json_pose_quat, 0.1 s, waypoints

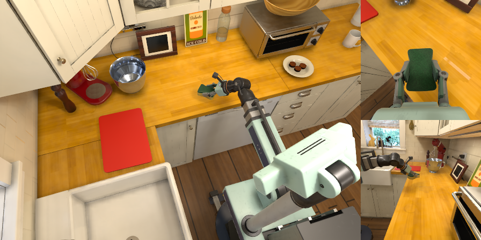R 674 135 1010, 52 55 -65, 75 -66 4, 49. Base. Camera -110 504 2097, 50 -13 -86, -27 -96 -1
{"arm": {"position": [0.674, 0.135, 1.010], "rotation": [0.155, -0.824, -0.382, -0.389], "gripper": 0.049}, "base": [0.000, 0.000, 0.000]}

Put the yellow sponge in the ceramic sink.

{"arm": {"position": [0.612, 0.216, 1.014], "rotation": [0.185, -0.783, -0.461, -0.374], "gripper": 0.048}}
